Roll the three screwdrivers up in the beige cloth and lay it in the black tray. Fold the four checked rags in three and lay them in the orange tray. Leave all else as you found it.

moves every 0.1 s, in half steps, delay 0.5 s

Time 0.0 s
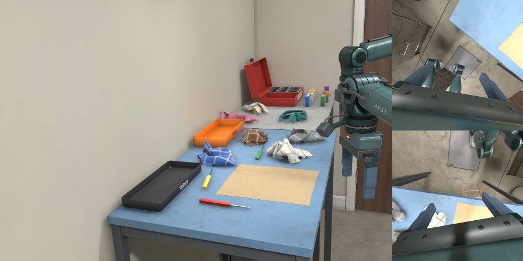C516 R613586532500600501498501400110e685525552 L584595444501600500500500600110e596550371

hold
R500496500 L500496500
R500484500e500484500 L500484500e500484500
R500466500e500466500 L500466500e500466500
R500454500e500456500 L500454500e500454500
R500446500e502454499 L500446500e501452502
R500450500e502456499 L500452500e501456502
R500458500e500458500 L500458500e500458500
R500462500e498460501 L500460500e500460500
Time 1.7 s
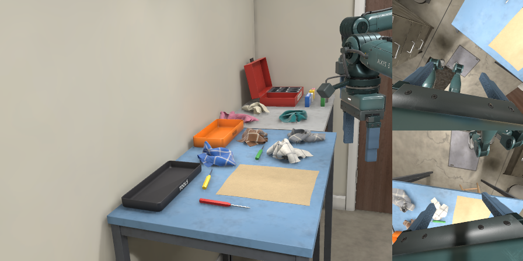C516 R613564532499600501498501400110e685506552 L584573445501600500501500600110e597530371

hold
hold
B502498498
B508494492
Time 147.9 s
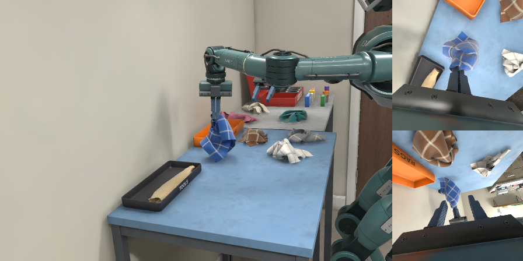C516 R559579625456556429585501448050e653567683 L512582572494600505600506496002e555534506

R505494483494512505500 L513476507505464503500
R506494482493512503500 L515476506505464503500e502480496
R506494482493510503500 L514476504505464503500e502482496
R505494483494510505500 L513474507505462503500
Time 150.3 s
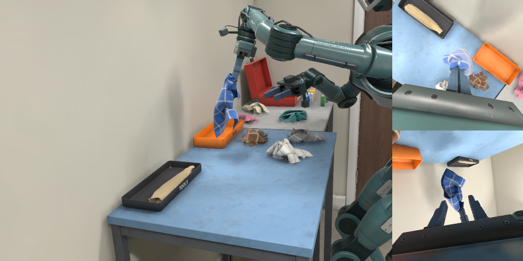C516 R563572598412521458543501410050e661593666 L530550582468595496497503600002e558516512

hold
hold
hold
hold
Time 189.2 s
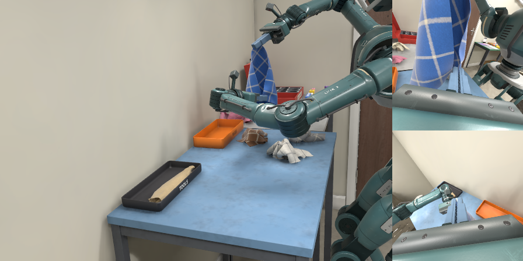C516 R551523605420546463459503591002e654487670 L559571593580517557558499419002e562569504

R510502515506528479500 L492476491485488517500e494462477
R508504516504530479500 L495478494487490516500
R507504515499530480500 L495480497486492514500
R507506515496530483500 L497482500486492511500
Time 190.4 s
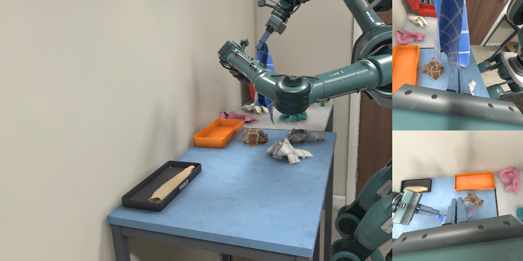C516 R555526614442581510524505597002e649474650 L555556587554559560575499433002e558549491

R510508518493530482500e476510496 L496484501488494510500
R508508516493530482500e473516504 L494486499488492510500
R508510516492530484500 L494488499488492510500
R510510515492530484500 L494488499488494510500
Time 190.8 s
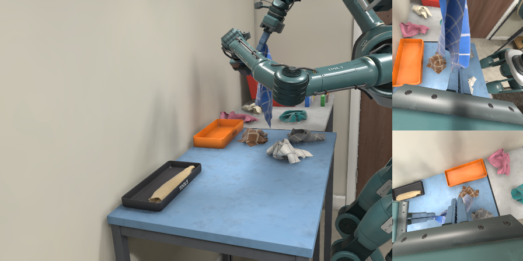C516 R557528617456588516545506589002e646473646 L554553587546569556578498437002e557543492

R511508517493532482500 L493488498486494511500
R510510518492532484500 L493488498486492511500
R507510518492532494500 L493490501487492513500
R505508519495534504500e504506515 L494492502487492516500
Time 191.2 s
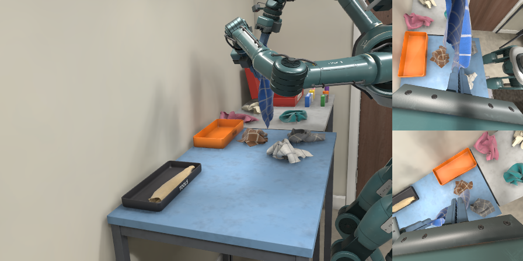C516 R559530621472594518565505576002e642475645 L553550587538577551581499441002e557537494

R505508522496534508500e507508525 L495492507487492516500
R505510525495534509500 L495490509488492517500
R504512527495534509500 L492490512488492517500
R506510526496534508500e512506521 L493492513487492516500
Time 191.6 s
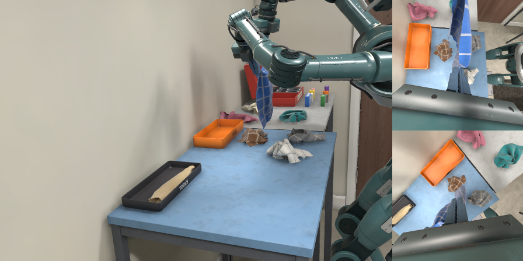C516 R561532625487598517581501559002e637477645 L551547586529585544584500446002e556532497

R506512526496534508500e510512528 L493492513487490516500
R504514527495534509500 L493492516488492517500
R504512527495534509500 L493490516488492517500
R506510526496536508500e514506520 L494492515488492517500
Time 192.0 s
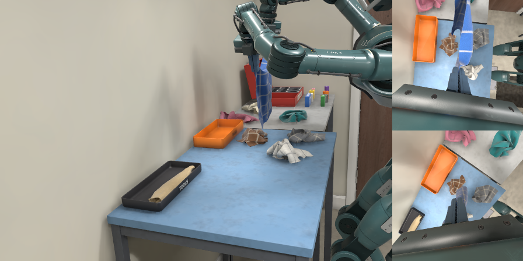C516 R562534629486598516593507537002e639478649 L550545588516591537586506450002e556527500

R505508525495534509500e510512525 L494492515488492517500
R505510525495534509500e510510522 L494494515487490516500
R505510522496534508500e508510519 L494494512487490516500
R504508517496534508500e505512519 L495494509488492517500
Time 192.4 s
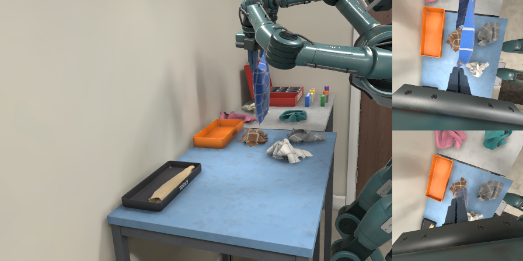C516 R563537635483597517598515512002e641480653 L548544591502596529588512454002e557521506

R501506514495534509500e506508513 L494494508488492517500
R502504512495534509500 L494496505490492516500
R502502506497520505500 L497498503495496509500
hold
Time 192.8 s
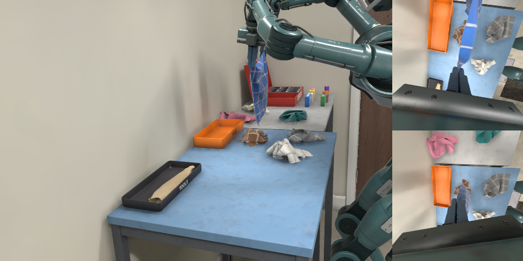C516 R564539641481597517597521486002e644481658 L547542594489597519589518459002e558516512

R500500500500502500500
hold
hold
hold
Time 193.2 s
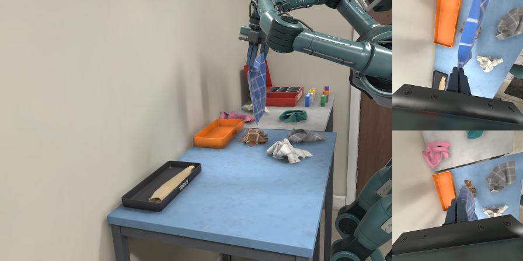C516 R565540644480596518589526463002e645483661 L546541596477597511589526462002e560512518

hold
hold
hold
hold
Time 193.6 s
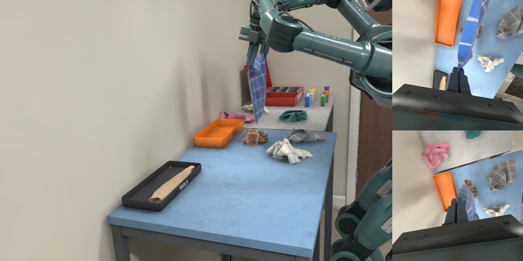C516 R565540644480596519589526462002e646483661 L546541596476597511589526462002e560511518

hold
hold
R484504518504500505500 L485504517502498506500e503492510
R469508538508502509500 L471506534504498512500
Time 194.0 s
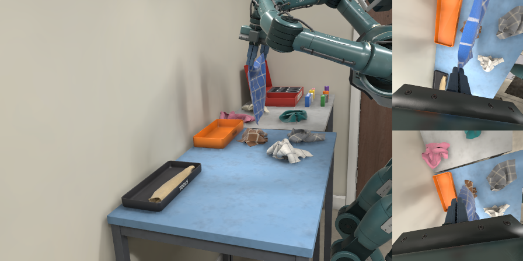C516 R565540644480596519589526462002e646483661 L546541596477597511589526462002e560511518

R460512553512502511500 L461510547504500515500
R456512557513502513500e484528518 L456512551505500516500
R451512558511502514500 L450512553507500515500
R449514557510502512500e477534516 L448514553507500515500
R447514549511502514500e472532510 L446516544507500515500
R443516541511502514500 L443516538507500515500
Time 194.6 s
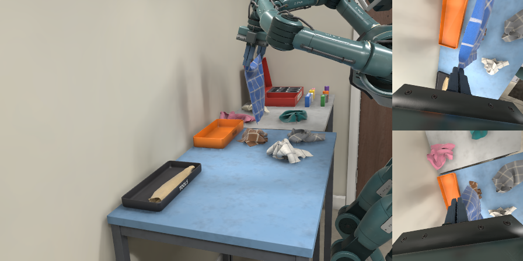C516 R561541649476595522587531462002e645483661 L542542600471595512587531463002e560510520

R437516533510502515500 L437516533507500515500
R433520531507500515500 L434520530505500516500
R435524527507500515500 L436524526505500516500
R442528524507500515500 L441526525508500516500
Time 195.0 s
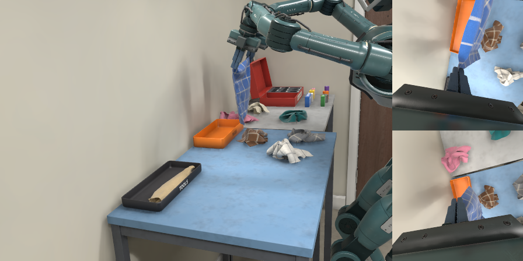C516 R550544661468590530584541464002e640489664 L531545611462591516584542464002e561512529

R460530517506500513500e481528502 L458530518507500515500
R476536509504500512500e491530515 L475536510504500512500e497516497
R487542506503500510500e497526515 L487542506505500509500
R490544503503500510500e497528515 L490544503505500509500
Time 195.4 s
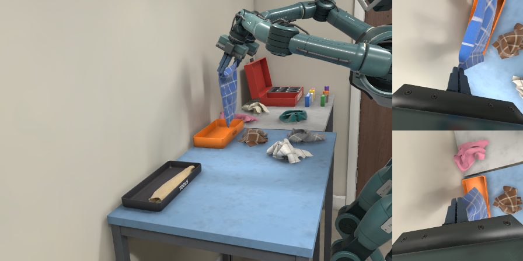C516 R537548669460584536579552466002e633495663 L518549618452586520578552466002e562516535

R490538503503500507500e496530514 L490538503503500507500
R487528506503500507500e492526509 L487528506502500506500
R478520510502500506500 L476518509
R470516514501500504500 L469516512501500504500
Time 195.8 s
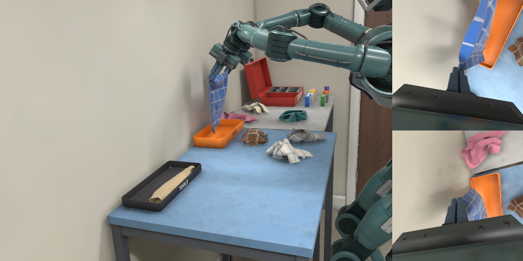C516 R529555672453579539573560468002e628502664 L510556622444580523573560468002e562520537

R469512512503500503500 L469514512
R473508511503500503500 L475508510501500504500
R484502505 L485502507503500503500
hold
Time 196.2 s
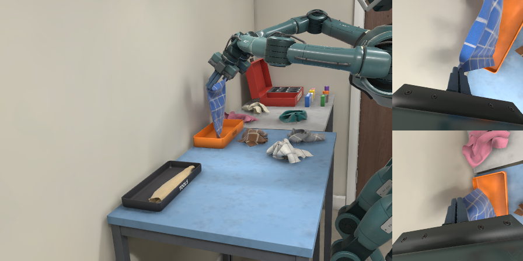C516 R526563673448575541570565470002e627508666 L507564623441576525570565470002e561524536

hold
hold
hold
hold
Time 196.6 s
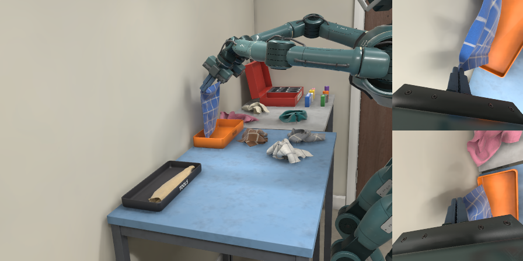C516 R520565676447574542569566470002e623512664 L501566625439575525569566470002e562527541

hold
hold
hold
hold
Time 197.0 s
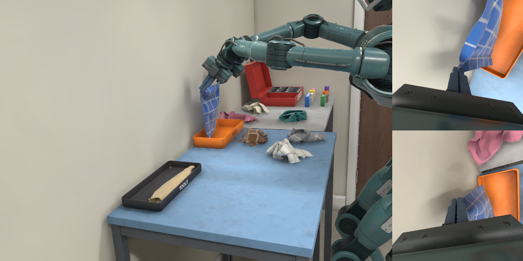C516 R520565676447574542569566471002e622512664 L501566625439574526568567471002e562527541

hold
hold
hold
hold
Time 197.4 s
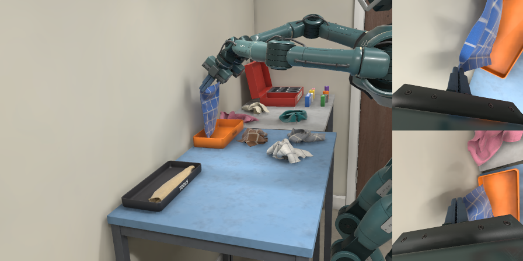C516 R520565676447574542569566470002e622512664 L501566625439575526568567471002e562527541

hold
hold
hold
hold
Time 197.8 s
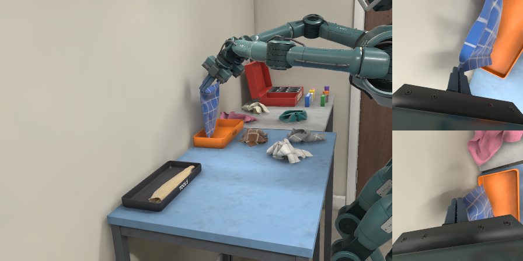C516 R520565676447574542569566470002e622512664 L501566625439575526568567471002e562527541

hold
hold
hold
hold
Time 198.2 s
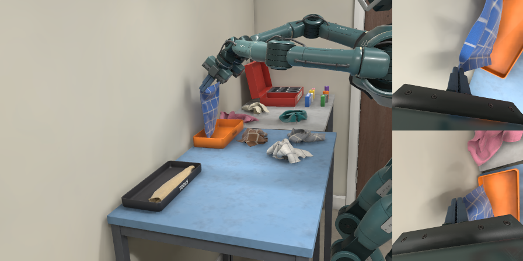C516 R520565676447574542569566470002e622512664 L501566625439575526568567471002e562527541

hold
hold
hold
hold
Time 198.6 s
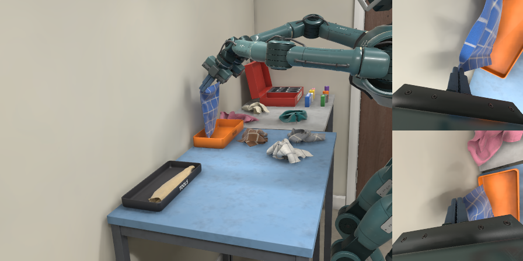C516 R520565676447574542569566470002e622512664 L501566625439575526568567471002e562527541

hold
hold
hold
hold
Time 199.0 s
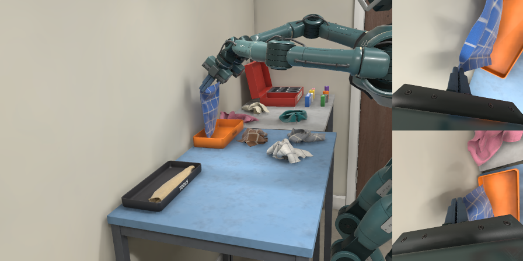C516 R520565676447574542569566470002e622512664 L501566625439575526568567471002e562527541

hold
hold
R501502502500500503500 L488502504
R503504500501500504500 L478504510501500502500
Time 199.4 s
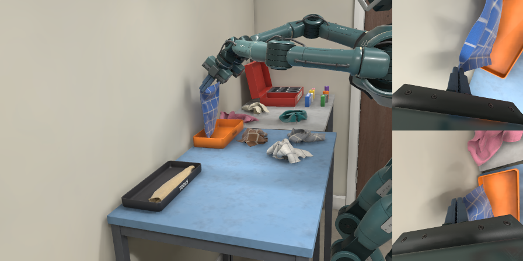C516 R520565676447574542569566470002e622512664 L501566625439575526568567471002e562527541

R503506500 L474508513501500504500
R504508499500500503500 L478508510
R504516499 L487516506
R506524498 L500522503
R510524497e504516512 L512522496
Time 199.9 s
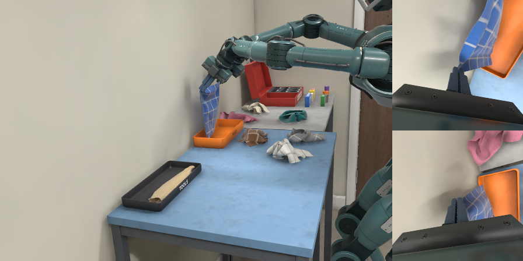C516 R520565676446573542568567470002e623512664 L500566626439575526568567470002e562528542

R516516492500500497500e510514515 L520516489500500497500
R527512489499500496500 L533514484499500496500
R533512486499500496500 L543512480498500494500
R534514485499500496500 L549514478e485488463
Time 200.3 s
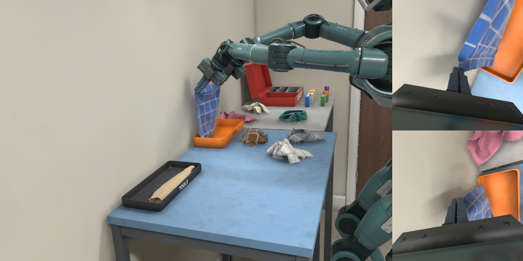C516 R521567675445572542567568471002e623512665 L496568628437573526567568471002e564530546

R533518486498500494500 L548516479499500496500
R528518490 L540520483498500494500
R521516491497500497500 L531518488
R513510494e505508509 L519512492497500497500
